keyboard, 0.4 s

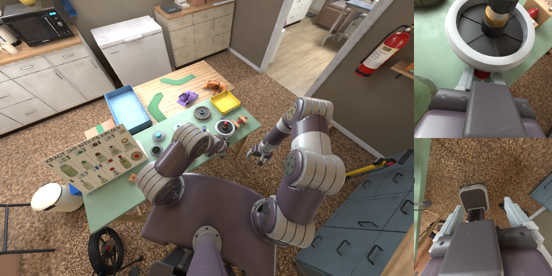R 304 793 316, 0 100 1, 97 0 -26, 94. L 120 912 523, 15 67 73, 98 0 -21, 39. Base. Camera 932, 0 87 50, 100 0 0

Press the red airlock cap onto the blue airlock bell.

L> r3 s21 x10
